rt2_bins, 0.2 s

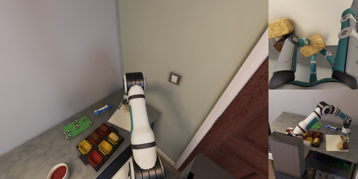R 562 -372 76, 0 0 -100, 80 -60 0, 44, tips 0 -30 147, 103 -33 138, 17 24 147, -18 24 146, -102 -33 138. Base. Camera 4 122 866, 55 -56 -62, -71 -70 0

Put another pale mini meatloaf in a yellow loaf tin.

0 121 144 151 128 128 124 208 128 128 128 125 128 129 128 128 128 128 128 128 131 129 130 128 128 128
